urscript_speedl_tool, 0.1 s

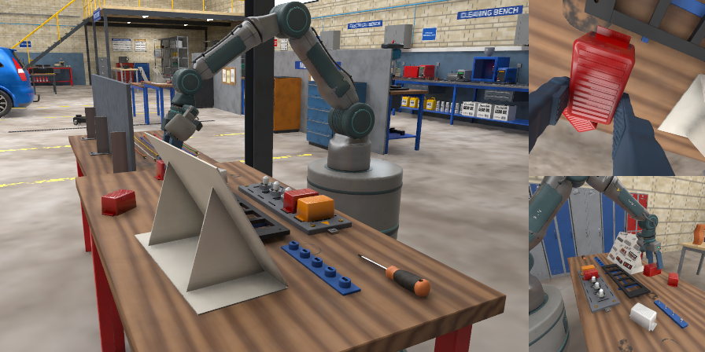R -276 306 1278, -21 97 -12, 51 1 -86, 54. Base. Camera 1301, 0 25 97, 100 -1 0

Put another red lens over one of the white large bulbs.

speedl(in_tool([0.219, 0.108, -0.056, 0.04, 0.01, 0.12]), a=5)
rq_move(122)
set_base([0.000, 0.000, 0.00])
